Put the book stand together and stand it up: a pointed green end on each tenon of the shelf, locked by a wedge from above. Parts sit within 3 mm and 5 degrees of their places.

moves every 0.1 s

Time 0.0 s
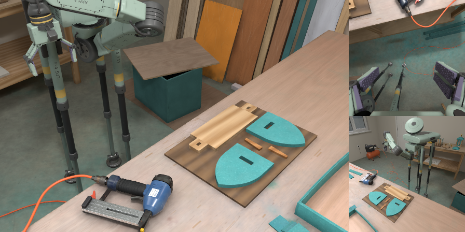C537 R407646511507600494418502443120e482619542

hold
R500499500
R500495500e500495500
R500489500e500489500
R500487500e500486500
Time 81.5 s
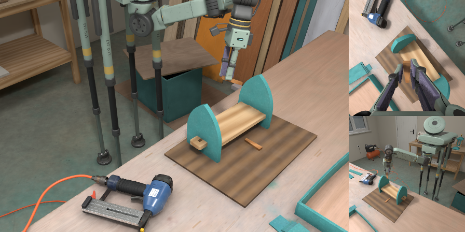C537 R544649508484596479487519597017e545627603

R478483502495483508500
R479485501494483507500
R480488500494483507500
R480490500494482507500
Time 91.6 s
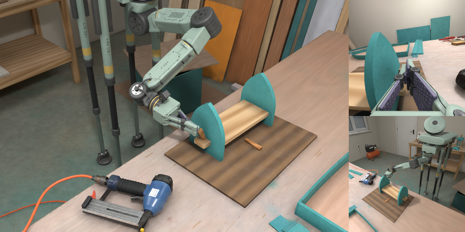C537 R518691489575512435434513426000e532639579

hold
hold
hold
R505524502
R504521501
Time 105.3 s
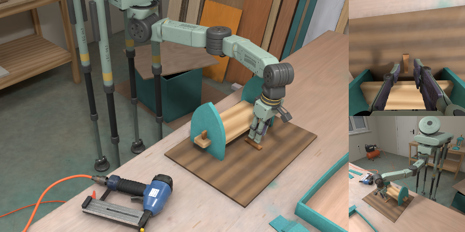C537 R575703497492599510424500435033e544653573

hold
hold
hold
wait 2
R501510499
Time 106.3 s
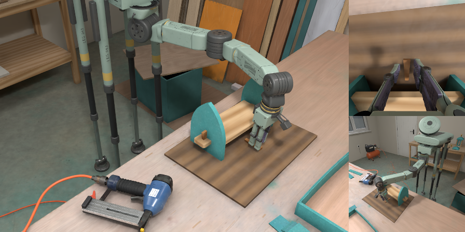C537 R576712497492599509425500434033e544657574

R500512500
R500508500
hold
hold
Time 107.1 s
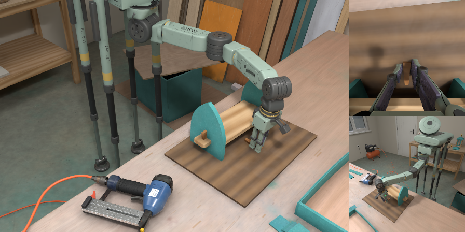C537 R576715497492599509425500434019e544659574

hold
hold
hold
hold
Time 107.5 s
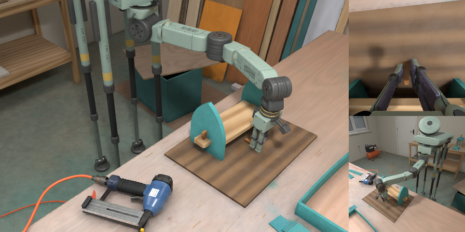C537 R576715497492599509425500434018e544659574

hold
hold
R503490497
R509480495499499500500
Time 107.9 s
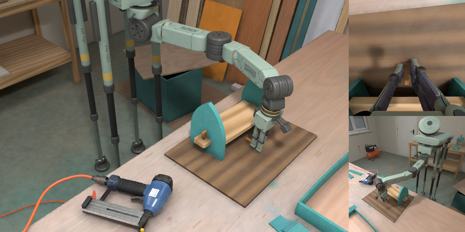C537 R577712496492599509425500434017e544658573

R521477501494497499500
R535481511489494498500
R546485520485492498500
R548488524483492498500
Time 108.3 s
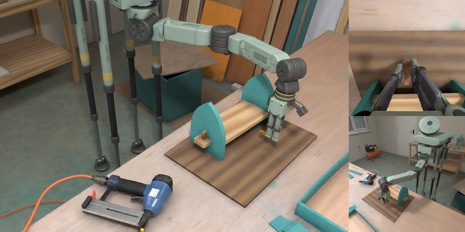C537 R591705501495600492431491428017e549655581

R549489524482492496500
R547488524482492496500
R540488531483492495500
R531487540483492495500e517514572
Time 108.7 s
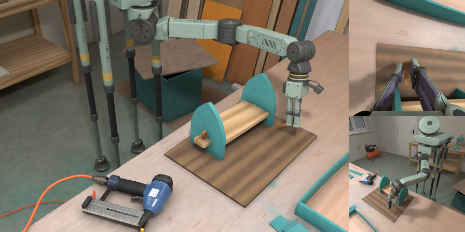C537 R609700513504595468438477425017e558657604

R520488547484492494500e512519579
R514488551485492495500
R510489552485493495500
R507489551485493494500
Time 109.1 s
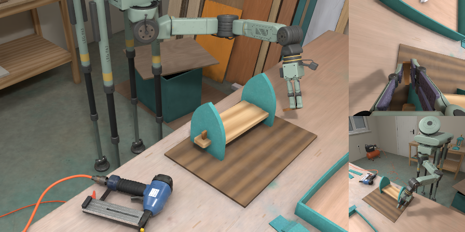C537 R615695534517584449444465425017e560665637

R498491548485492493500
R487492539485492492500
R478492528485492492500
R473492520485492491500
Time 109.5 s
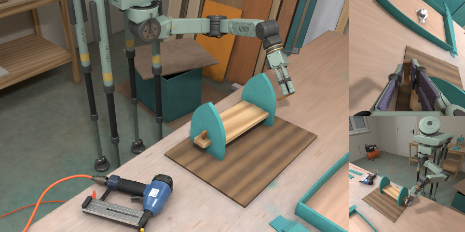C537 R609691550533568435449455427017e551676664

R472492515486493490500e472535535
R472492514486493490500e470538530
R472491514485492490500
R473492513486492491500
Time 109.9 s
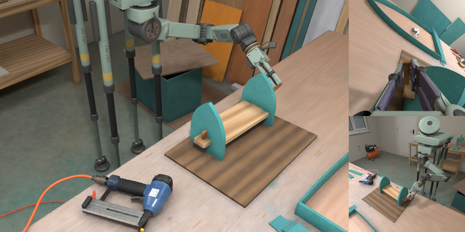C537 R597687556550547427450448431017e538691677

R477496505488494492500
R482501496491495494500
R490505487495497496500
R496507484
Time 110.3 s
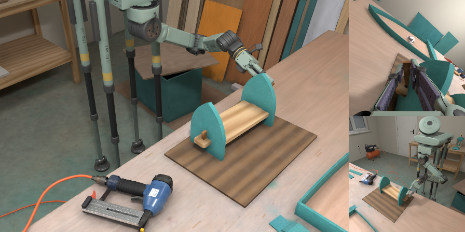C537 R591688554558535426449444434017e530706677

R499506489
hold
hold
hold
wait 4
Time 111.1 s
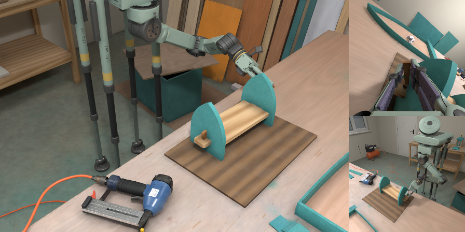C537 R591689552558535426449444434017e531707675

R497503499500501501500
R494506498501502501500
R495507498
R498506498
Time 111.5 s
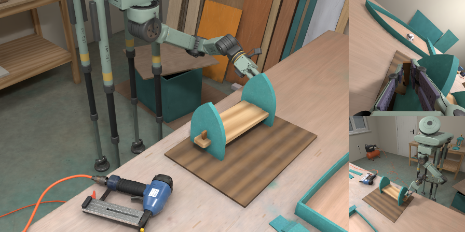C537 R589691551556536426449445434017e530708675

R499505499
R500504500
R501502499
R502501498
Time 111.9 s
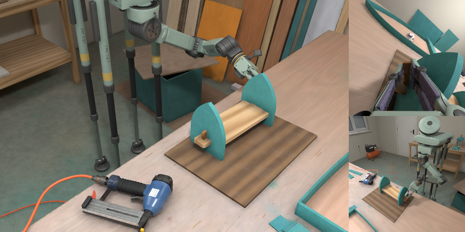C537 R589692551556536426449445434017e530709674

R502501498
R502501499
R500501500498500498500
R499501501496500496500e489511503
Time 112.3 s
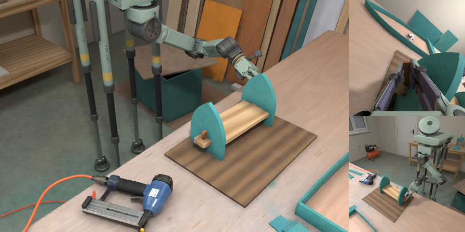C537 R590693550556535425448444435017e529709674

R497502503493500494500
R496502504492500493500
R496502504491500493500
R497502503492500493500
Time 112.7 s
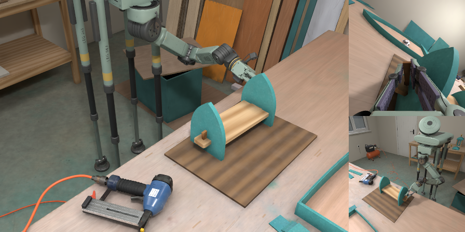C537 R589693552559521422443443441017e520719675

R497502502494500495500
R497502502496500496500
R497502501497501498500
R498502501498501498500
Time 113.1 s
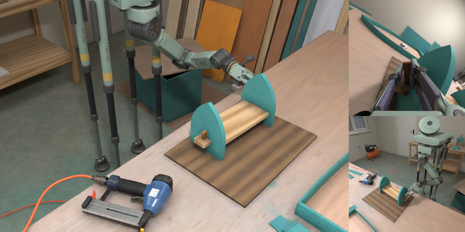C537 R587694553560511421439443445017e513724674

hold
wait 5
R500500501
hold
hold
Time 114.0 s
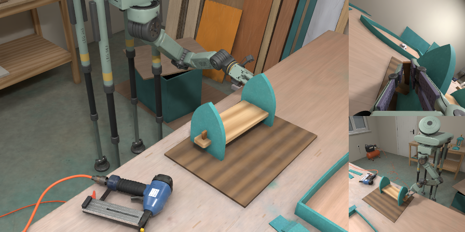C537 R587694553560511421439443446017e512725675

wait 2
R500501500
hold
R500501500500500500510
R500500500500500500506
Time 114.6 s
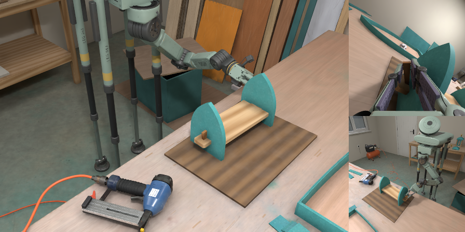C537 R587695553560511421438443446022e512725675

hold
hold
hold
R501499501498499503500
R502498501496498507500e500502497
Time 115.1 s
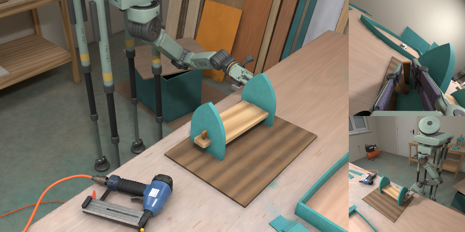C537 R588695553560511421440442446024e512725674

R503497501493498510500
R505496502492498513500
R505496502491497515500
R506495502490497516500
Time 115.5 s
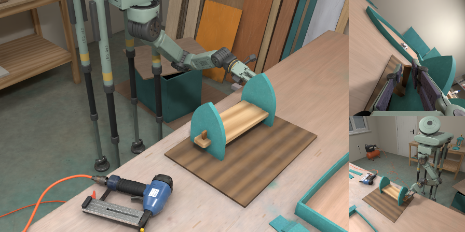C537 R589693554561513422453426451023e512727671

R505495502489498516500
R505495503489499515500e502503495
R504496503489500515500
R504496502489501515500
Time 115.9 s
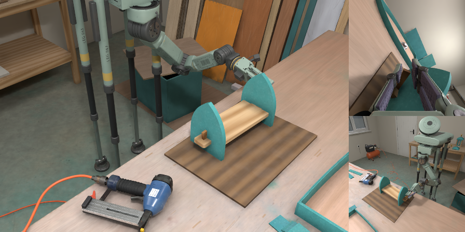C537 R591691555559514421472411463024e512729668

R503496501488501514500
R501497500489501513495
R497498498490500512500
R493498495492499511492e495508490
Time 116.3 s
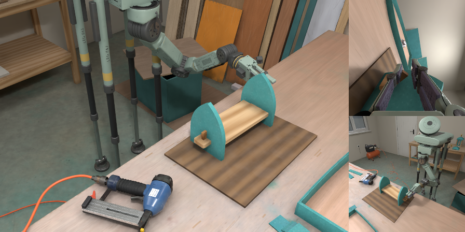C537 R592690555556513418490403478021e511732665

R491498493493499509500
R491498493494499508500
R492499493495499506500
R492501493497500504500
